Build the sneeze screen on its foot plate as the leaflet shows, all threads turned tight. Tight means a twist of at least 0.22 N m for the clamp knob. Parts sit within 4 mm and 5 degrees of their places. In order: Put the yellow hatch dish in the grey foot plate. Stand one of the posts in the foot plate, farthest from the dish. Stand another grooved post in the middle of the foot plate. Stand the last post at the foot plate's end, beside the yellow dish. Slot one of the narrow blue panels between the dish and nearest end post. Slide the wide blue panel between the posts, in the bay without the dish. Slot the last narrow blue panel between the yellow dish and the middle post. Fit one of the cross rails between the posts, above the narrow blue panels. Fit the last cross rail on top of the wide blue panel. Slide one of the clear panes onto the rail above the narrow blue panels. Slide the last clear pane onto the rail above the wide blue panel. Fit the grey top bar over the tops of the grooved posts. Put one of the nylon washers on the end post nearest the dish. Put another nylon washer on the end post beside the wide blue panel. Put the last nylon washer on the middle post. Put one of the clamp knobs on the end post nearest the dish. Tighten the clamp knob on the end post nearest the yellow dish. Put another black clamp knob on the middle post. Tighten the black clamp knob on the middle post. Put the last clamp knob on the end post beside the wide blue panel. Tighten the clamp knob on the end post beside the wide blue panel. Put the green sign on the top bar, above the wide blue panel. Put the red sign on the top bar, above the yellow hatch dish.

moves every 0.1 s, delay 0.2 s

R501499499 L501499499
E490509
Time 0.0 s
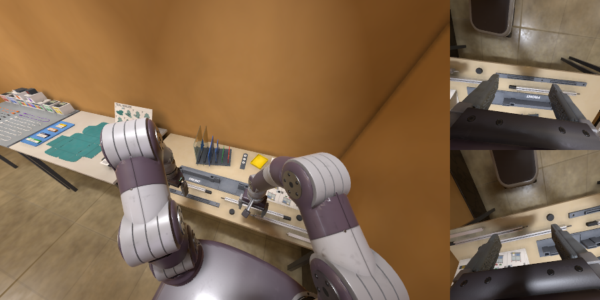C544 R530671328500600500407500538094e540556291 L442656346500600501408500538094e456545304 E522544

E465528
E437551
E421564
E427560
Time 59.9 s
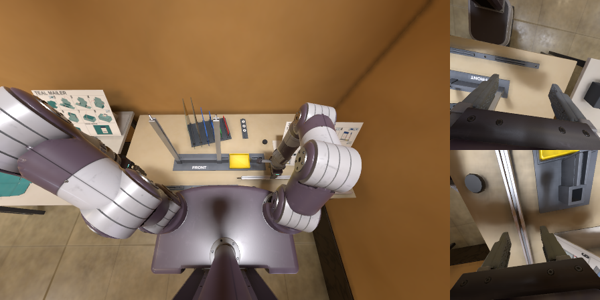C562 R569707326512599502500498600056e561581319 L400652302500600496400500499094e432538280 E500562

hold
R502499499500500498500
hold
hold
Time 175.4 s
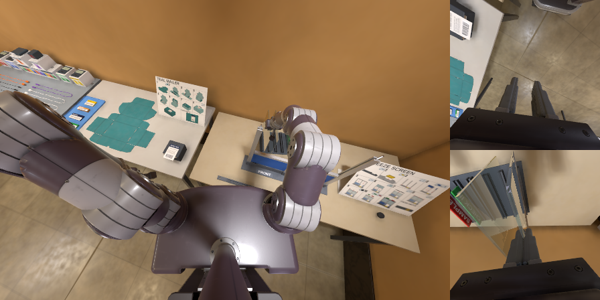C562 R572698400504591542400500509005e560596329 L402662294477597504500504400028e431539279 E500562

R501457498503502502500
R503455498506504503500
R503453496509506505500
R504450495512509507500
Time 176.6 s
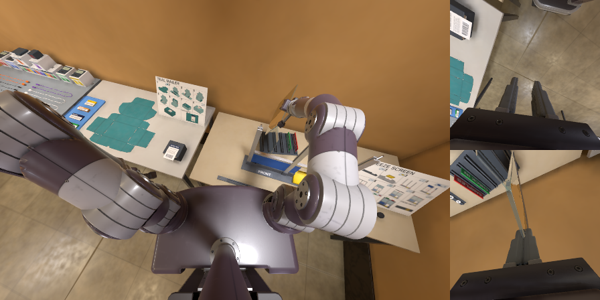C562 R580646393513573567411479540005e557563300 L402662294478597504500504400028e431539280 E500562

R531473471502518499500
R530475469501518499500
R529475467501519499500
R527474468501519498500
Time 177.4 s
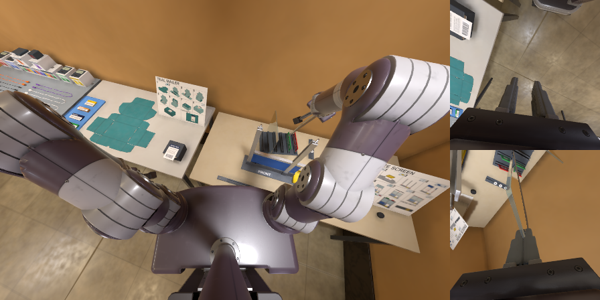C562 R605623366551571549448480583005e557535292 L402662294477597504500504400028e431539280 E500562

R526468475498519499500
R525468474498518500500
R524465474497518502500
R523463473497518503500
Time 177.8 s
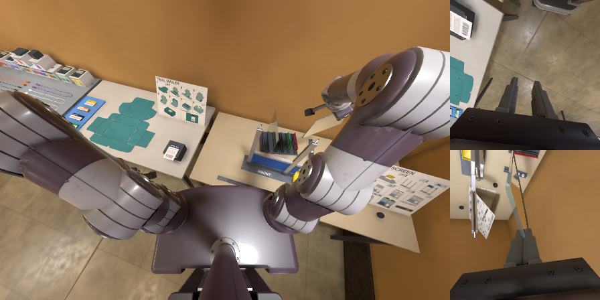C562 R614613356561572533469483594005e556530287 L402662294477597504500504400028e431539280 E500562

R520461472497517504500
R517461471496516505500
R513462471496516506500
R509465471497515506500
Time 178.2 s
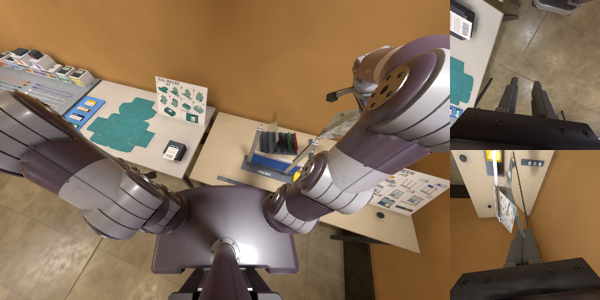C562 R624597343560579509499489599005e555528282 L402662294477597504500504400028e431539280 E500562

R504470473497514507500
R500476477497513508500
R498484482498511508500
R497490488499508506500
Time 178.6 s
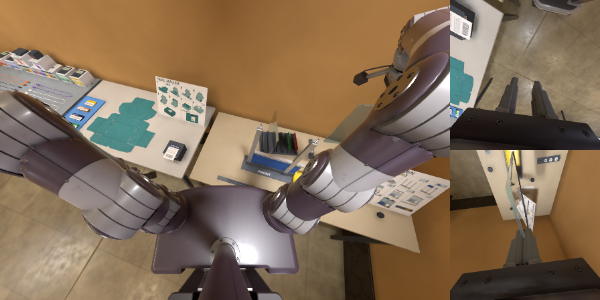C562 R627583331549587492522496597005e557528281 L402662294477597504500504400028e431539280 E500562

R497495494500504503500
R499497498
hold
hold
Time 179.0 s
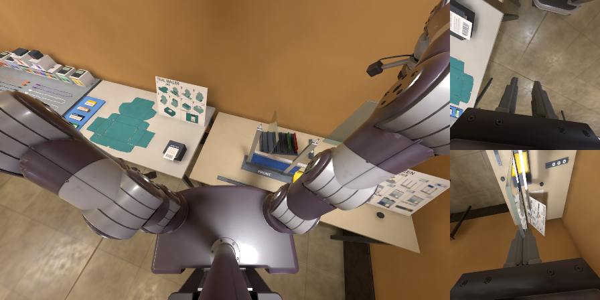C562 R626580327540591487532500595005e559528282 L401662294477597504500504400028e430539280 E500562

R500504500499500499500
R501511502
R502515505
R503516508
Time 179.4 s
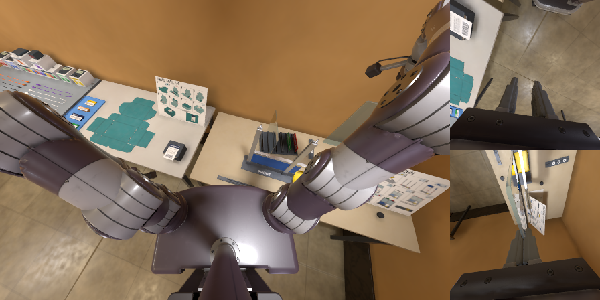C562 R626581327541590487532500595005e559529282 L402662294477597504500504400028e431539280 E500562

R503514509
R502510508
R501506506
R500503503
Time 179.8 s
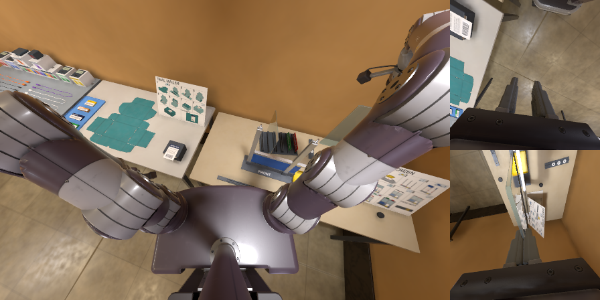C562 R628589331540590486532500595005e561530285 L401662294477597504500504400028e431539280 E500562

R499501500
R499499499500500499500
hold
hold
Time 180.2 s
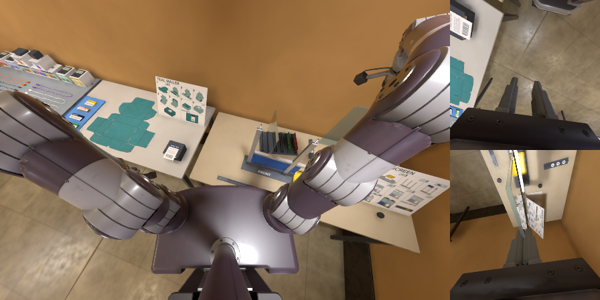C562 R628591332541590486532500595005e562530287 L402662294477597504500504400028e431539280 E500562

R500500499
R500503499
R499505499
R499506500
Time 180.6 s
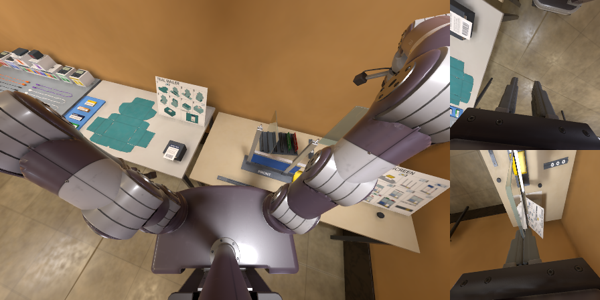C562 R628592333541590486532500595005e562530287 L402662294477597504500504400028e431539280 E500562

R499506500
R499504499
R499501499
hold
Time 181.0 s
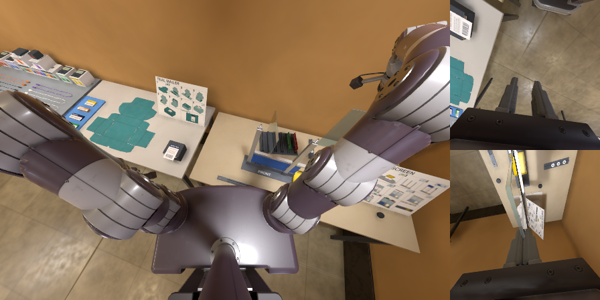C562 R628595333541590486532500595005e563531287 L402662294477597504500504400028e431539280 E500562

hold
R499509498
R499521498
R499531499
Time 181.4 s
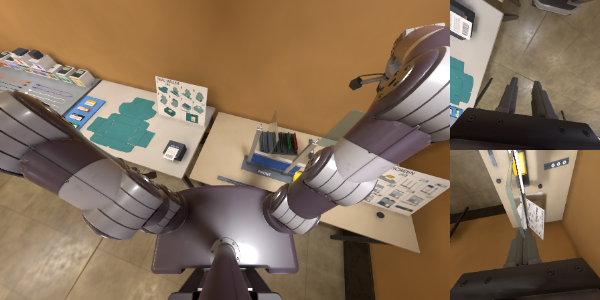C562 R628596333541590486532500595005e563531287 L402662294477597504500504400028e431539280 E500562

R499537499
R499541499
R499543498
R499542498
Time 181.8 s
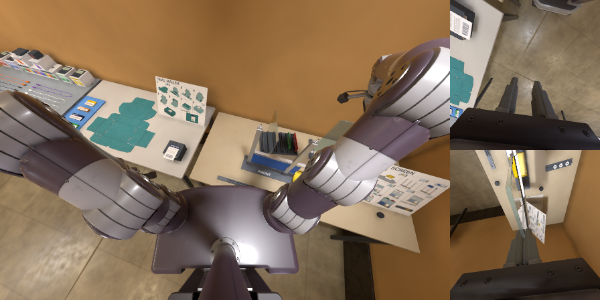C562 R628611333542590486532500595005e565532290 L402662294477597504500504400028e431539280 E500562

R499542498
R499542499
R498541499
R498536499
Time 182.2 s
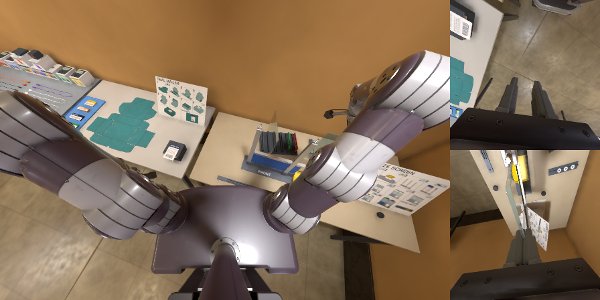C562 R628631332541590486532500595005e570537296 L402662294477597504500504400028e431539280 E500562

R499530498
R499521498
R499514499
R499510499
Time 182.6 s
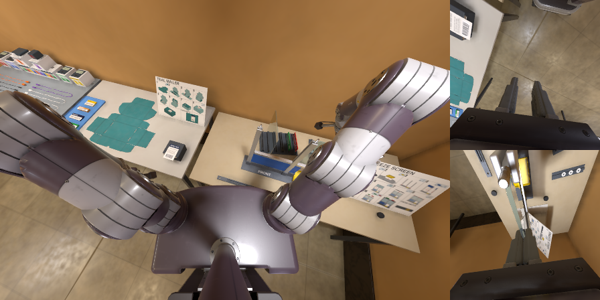C562 R628647332541590486532500595005e575543303 L401662294477597504500504400028e430539280 E500562

R499506499
hold
R499502498
hold
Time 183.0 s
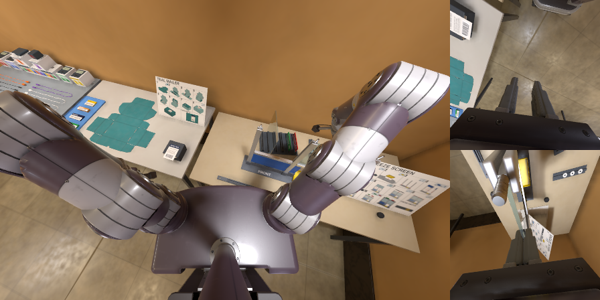C562 R628651333542590486532500595005e577546306 L402662294478597504500504400028e431539280 E500562

hold
R499503499500500501523
hold
hold
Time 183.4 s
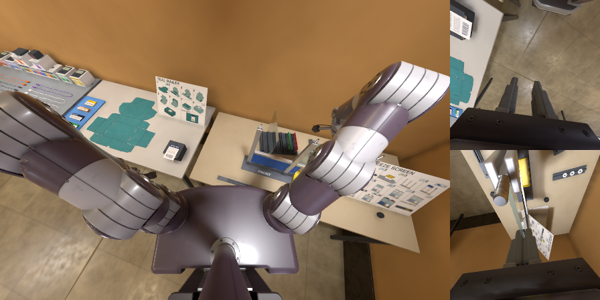C562 R628651333542590487532499595005e577546306 L402662294478597504500504400028e431539280 E500562

hold
R499497499
R499489498
R499480499
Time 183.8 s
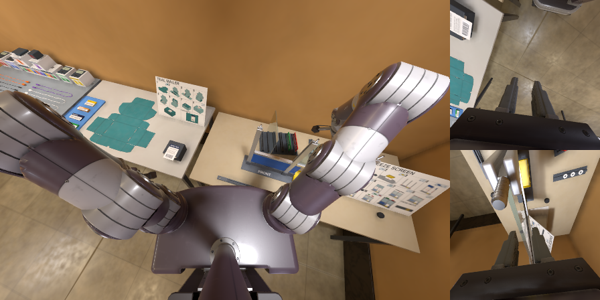C562 R628652332541590486532500595028e577546306 L402662294477597504500504400028e431539280 E500562

R499474502500499500500
R497473506500496499506
R494480513501492498500
R490490521501488497500
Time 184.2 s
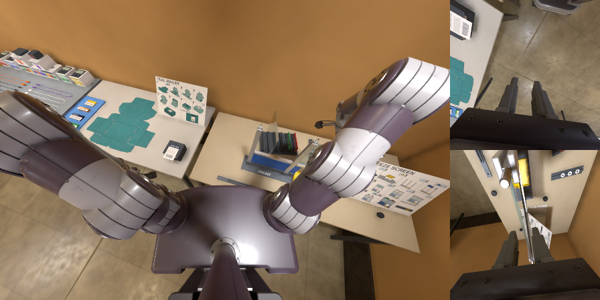C562 R628643333541590487530500595029e575543303 L402662294477597504500504400028e431539280 E500562

R487500526501484497500
R485506529501482496500
R484510529501482497500
R482513528501481497500
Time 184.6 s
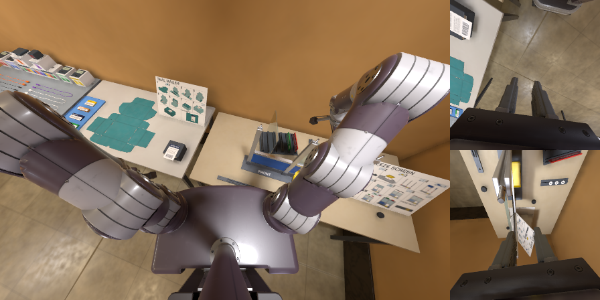C562 R624640342546589496514498599034e570541303 L402662294477597504500504400028e431539280 E500562

R482515525501481498500
R482516524501481499500
R482517524501481499500
R482518523501481499500
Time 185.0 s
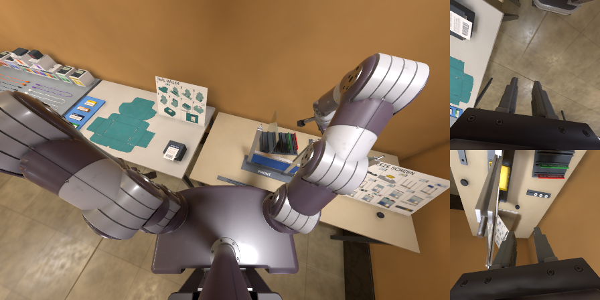C562 R616646355549586512482497598034e567543308 L402662294477597504500504400028e431539280 E500562

R483518521500480500500
R484519520500480500500
R486519520500481500500
R486519519499481501500
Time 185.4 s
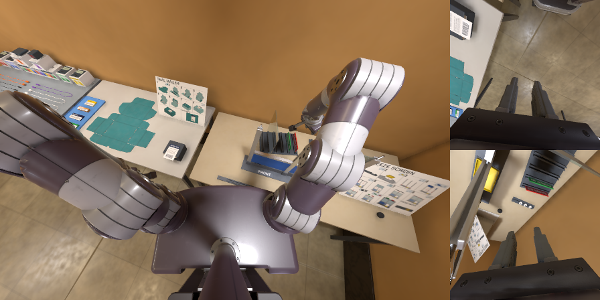C562 R608654366545586526454498589034e566548313 L402662294478597504500504400028e431539280 E500562

R485519519499481501500
R485518519499481501500
R485518519498481501500
R486517519498481501500
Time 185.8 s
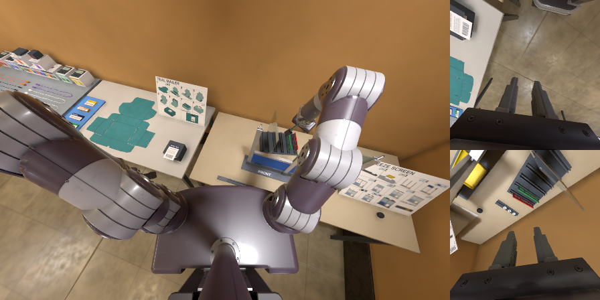C562 R602663374536586536431499572034e567555318 L402662294478597504500504400028e431539280 E500562

R486517520499481502500
R485517519498481502500
R485516519498481501500
R486515519498481501500
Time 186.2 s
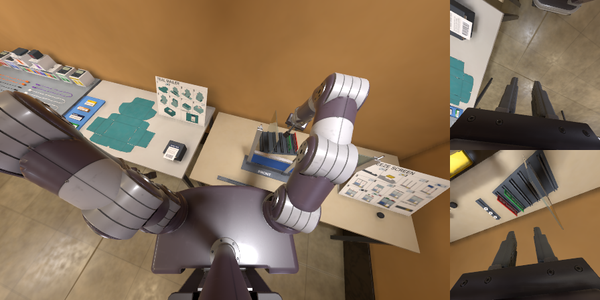C562 R595672383523588541413500550034e568562323 L402662294478597504500504400028e431539280 E500562

R485515519498481501500
R485516517498482501500
R488513514499484501500
R492509511499488501500
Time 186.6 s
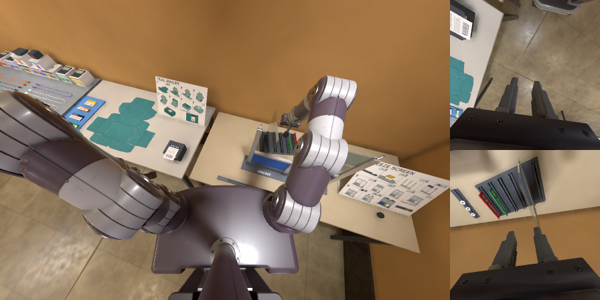C562 R588679391510590542403500523034e569569329 L402662294478597504500504400028e431539280 E500562

R496503506500494500500
hold
hold
hold
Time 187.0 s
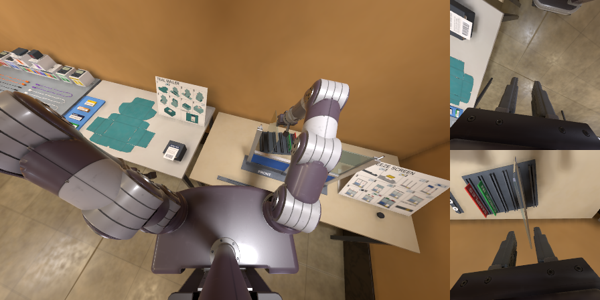C562 R585683395504591542400500509034e570574333 L402662294477597504500504400028e431539279 E500562

hold
hold
R501499500
hold
hold
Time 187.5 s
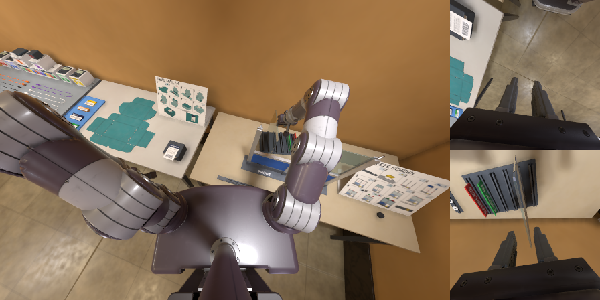C562 R585683395504591542400500509034e570574333 L402662294477597504500504400028e431539280 E500562

hold
R499507501
R498516503500499501500
R498523504
R499526505
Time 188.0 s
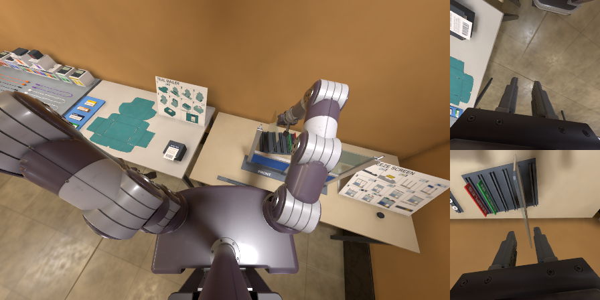C562 R585684396504591542400500509034e570575334 L402662294478597504500504400028e431539280 E500562

R500525505501500500500
R500521504
R500515502
R500509501
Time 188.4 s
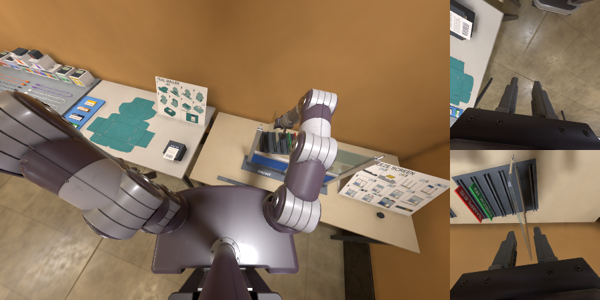C562 R585695398502591542400499508034e570586336 L402662294477597504500504400028e431539279 E500562

hold
hold
hold
R500499499500500500466
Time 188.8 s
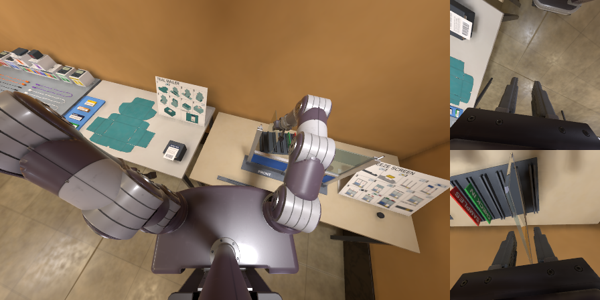C562 R585700399502591542400499508034e570591337 L402662294477597504500504400028e431539280 E500562

R500500499
hold
hold
hold
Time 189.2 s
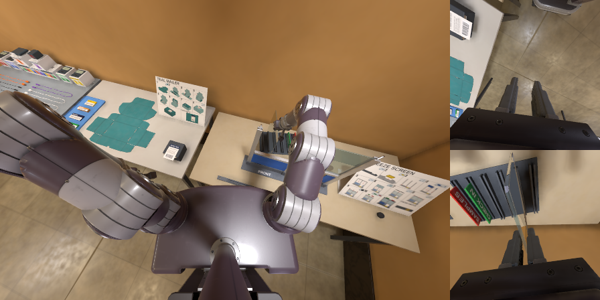C562 R585700399503591542400499508005e571591337 L402662294478597504500504400028e431539280 E500562

hold
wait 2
R498500499
hold
hold
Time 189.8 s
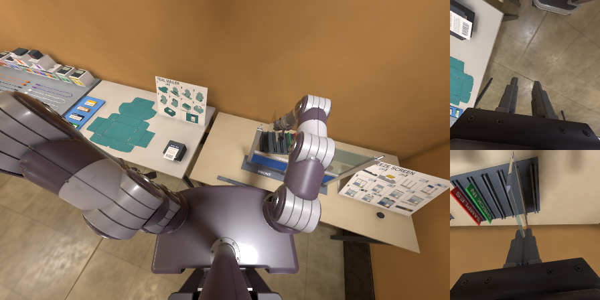C562 R585700399503591542400500509005e570591337 L402662294477597504500504400028e431539280 E500562

hold
R499491499
R499480499
R500468500
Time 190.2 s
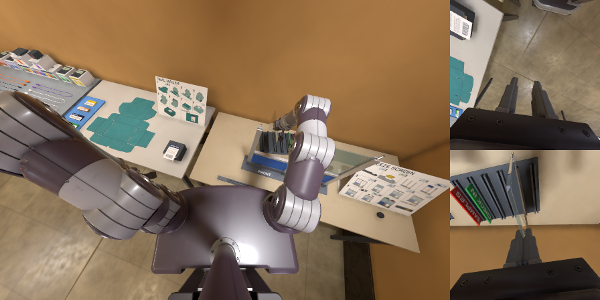C562 R584700399504591542400500509005e570591337 L402662294477597504500504400028e431539280 E500562

R499463500502500501500
R498460498503504500500
R499461494503508499500
R497461490503512499500
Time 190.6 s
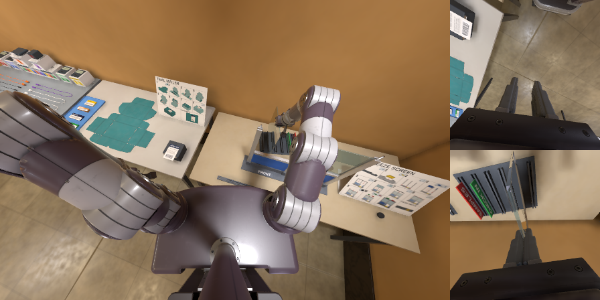C562 R584690398503591542400499508005e570581335 L401662294477597504500504400028e431539279 E500562

R496464486504515500500
R496464484505518500500
R495465483505518499500
R495465482505518499500
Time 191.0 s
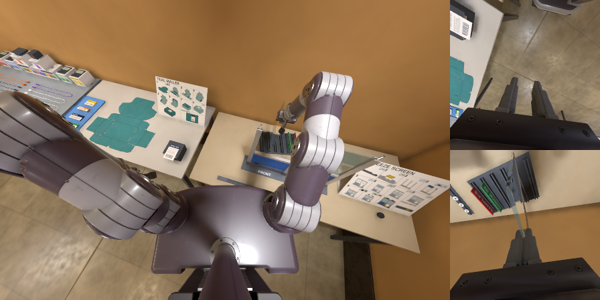C562 R583673393513588545404499529005e565566330 L402662294477597504500504400028e431539279 E500562

R495465482505518499500
R496464482506518499500e484475477
R496463481505518499500e484477475
R496463480504518499500
